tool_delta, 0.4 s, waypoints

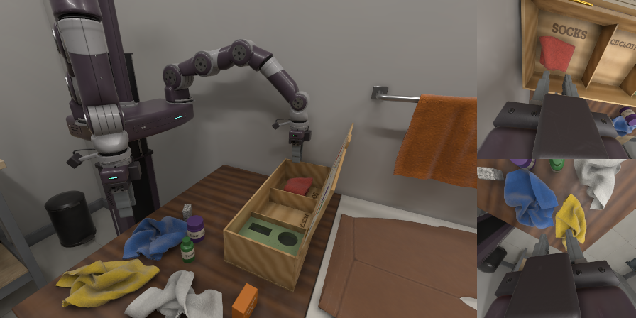R -282 341 471, 0 100 0, 27 0 -96, 36. L 235 368 830, 6 100 -1, -47 2 -88, 29. Base. Camera 532, 0 41 91, 100 1 0

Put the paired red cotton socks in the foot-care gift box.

R500500500 L509486547507497511512 B500500500
